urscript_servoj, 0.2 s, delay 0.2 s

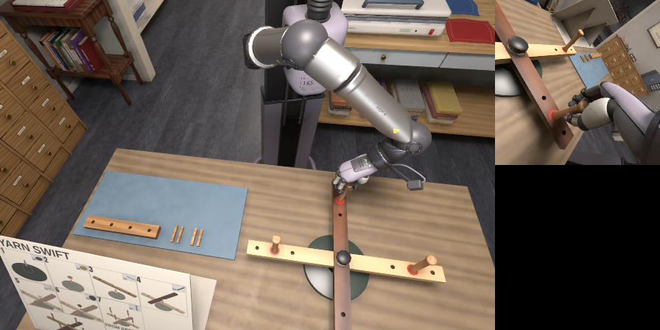R joints 127 -7 45 84 -55 -90 155, 461 8 137, -2 1 -100, -2 -100 -1, 9, tips 13 27 104, 20 50 105, 5 48 105, -9 34 54. Torso joints 776. Base. Camera 771 -258 756, -56 3 -83, 11 99 -5
servoj([2.2120, -0.1167, 0.7880, 1.4679, -0.9656, -1.5622, 2.6975])
rq_move(227)
set_thumb([0.013, 0.027, 0.104])
set_index([0.020, 0.050, 0.105])
set_middle([0.005, 0.048, 0.105])
set_ring([-0.009, 0.034, 0.054])
set_torso([0.776])
set_base([0.000, 0.000, 0.0000])

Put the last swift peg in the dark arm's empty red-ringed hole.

servoj([2.2069, -0.1182, 0.7837, 1.4715, -0.9678, -1.5544, 2.7016])
rq_move(236)
set_thumb([0.013, 0.029, 0.104])
set_index([0.020, 0.049, 0.105])
set_middle([0.005, 0.046, 0.105])
set_ring([-0.009, 0.034, 0.053])
set_base([0.000, 0.000, 0.0001])
